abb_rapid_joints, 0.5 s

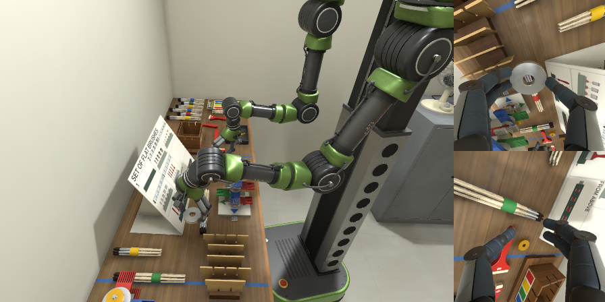R joints 0 -10 112 -3 -111 -18, 443 -203 92, 47 15 -87, 83 26 50, 44, tips 0 -31 145, 12 30 146, -12 30 146. L joints -1 15 92 23 -76 144, 608 174 156, -1 0 -100, 80 -60 -1, 52, tips 0 34 145, 12 -35 146, -12 -35 146. Torso joints 723. Base. Camera 640 737 808, -19 -79 -59, -98 21 4
T_ROB_R: MoveAbsJ [-0.3,-10.1,111.7,-3.0,-111.3,-18.3], vmax, fine, tool0;
T_ROB_R: g_MoveTo 43.9;
T_ROB_R: Set_thumb [0.0,-31.0,145.3];
T_ROB_R: Set_index [11.5,30.1,146.4];
T_ROB_R: Set_middle [-11.5,30.0,146.5];
T_ROB_L: MoveAbsJ [-0.6,15.2,92.4,23.1,-75.6,144.2], vmax, fine, tool0;
T_ROB_L: g_MoveTo 51.9;
T_ROB_L: Set_thumb [0.0,34.3,145.1];
T_ROB_L: Set_index [11.5,-34.9,146.4];
T_ROB_L: Set_middle [-11.5,-34.6,146.3];
Set_torso [723.1];
Set_base [0.0,0.0,0.0];

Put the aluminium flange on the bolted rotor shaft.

T_ROB_R: MoveAbsJ [1.7,2.3,96.9,-27.4,-110.1,-66.9], vmax, fine, tool0;
T_ROB_R: g_MoveTo 44.0;
T_ROB_R: Set_thumb [0.0,-30.8,145.0];
T_ROB_R: Set_index [11.5,30.4,146.5];
T_ROB_R: Set_middle [-11.5,30.4,146.5];
T_ROB_L: MoveAbsJ [-11.1,8.0,118.2,30.4,-97.5,141.6], vmax, fine, tool0;
T_ROB_L: g_MoveTo 36.8;
T_ROB_L: Set_thumb [0.0,21.2,142.8];
T_ROB_L: Set_index [11.5,-23.5,144.4];
T_ROB_L: Set_middle [-11.5,-23.2,144.3];
Set_base [0.0,-0.1,0.0];
